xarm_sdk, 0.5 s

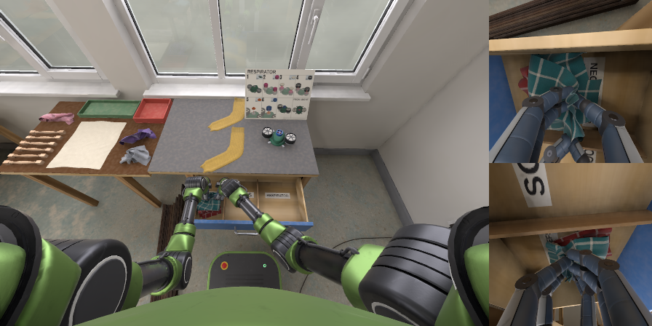R 477 152 673, -7 41 -91, -100 -2 7, 0, tips 0 -8 145, 12 4 146, -12 4 147. L 481 219 652, -16 3 -99, 98 -14 -16, 0, tips 0 8 146, 12 -3 146, -12 -3 147. Base. Head 0 57. Camera 103 1 1601, 54 0 -84, 0 -100 0
right.set_servo_cartesian([477.5, 151.9, 672.8, 175.6, 24.1, -90.3])
right.set_gripper_position(0)
right.move_thumb(0.0, -7.8, 144.9)
right.move_index(11.5, 3.9, 146.4)
right.move_middle(-11.5, 3.5, 146.9)
left.set_servo_cartesian([480.6, 219.3, 651.8, -170.9, -0.3, 81.8])
left.set_gripper_position(0)
left.move_thumb(0.0, 8.5, 146.1)
left.move_index(11.5, -2.8, 146.1)
left.move_middle(-11.5, -3.1, 147.2)
base.move(0.0, 0.0, 0.0)
head.move(0.1, 57.2)

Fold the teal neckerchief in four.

right.set_servo_cartesian([460.5, 151.1, 718.9, 175.7, 23.2, -89.0])
right.move_thumb(0.0, 3.4, 140.3)
right.move_index(11.5, -5.3, 142.1)
right.move_middle(-11.5, -6.1, 142.3)
left.set_servo_cartesian([464.4, 220.5, 703.9, -173.7, 0.4, 81.8])
left.move_thumb(0.0, -20.4, 128.9)
left.move_index(11.5, 17.0, 134.9)
left.move_middle(-11.5, 18.3, 135.4)
base.move(0.0, -0.1, 0.0)
